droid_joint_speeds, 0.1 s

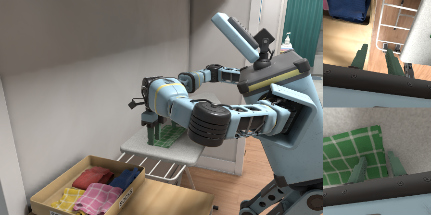R joints 115 36 -97 98 -90 81 -111, 514 -157 903, -1 4 -100, -11 -99 -4, 48. L joints 132 58 -96 108 100 -94 40, 478 306 1029, 2 -1 -100, -15 -99 1, 41. Torso joints 418. Base. Camera 179 1155 1466, 29 -90 -33, -95 -30 -1

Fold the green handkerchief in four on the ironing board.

[-0.04, -0.01, -0.02, -0.01, -0.04, -0.04, 0.00, 0.57, 0.00, 0.01, 0.00, 0.01, 0.00, 0.00, 0.00, 0.63, 0.000, 0.000, 0.000, 0.00]
